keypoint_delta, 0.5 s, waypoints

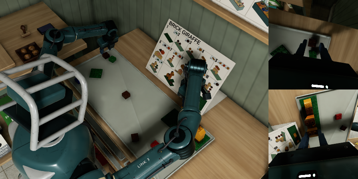R 218 941 718, -1 100 0, -74 -1 -67, 30. L -170 1079 1200, -21 94 27, 79 0 61, 43. Base. Camera 1140, -1 77 64, 100 1 0

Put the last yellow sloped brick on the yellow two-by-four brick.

R507513495478499479522500520 L500501500 B500500500
